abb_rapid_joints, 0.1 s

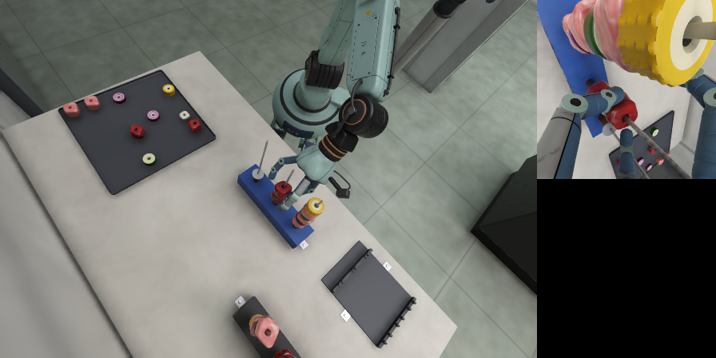R joints -14 -5 107 -39 46 104, 510 13 170, 48 -29 -82, 26 -85 46, 71, tips 0 -12 147, 50 29 147, -52 30 147. Torso joints 63. Base. Camera 773 -45 743, -44 0 -90, -32 93 16
MoveAbsJ [-14.3,-4.9,106.6,-38.7,45.8,103.8], vmax, fine, tool0;
g_MoveTo 70.8;
Set_thumb [0.0,-11.8,146.6];
Set_index [50.0,28.9,146.8];
Set_middle [-52.4,30.4,146.9];
Set_torso [63.1];
Set_base [0.0,0.0,0.0];

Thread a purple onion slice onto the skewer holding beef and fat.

g_MoveTo 70.7;
Set_thumb [0.0,-11.2,146.8];
Set_index [50.2,29.1,146.8];
Set_middle [-51.8,30.1,146.8];
Set_base [0.0,0.2,0.0];
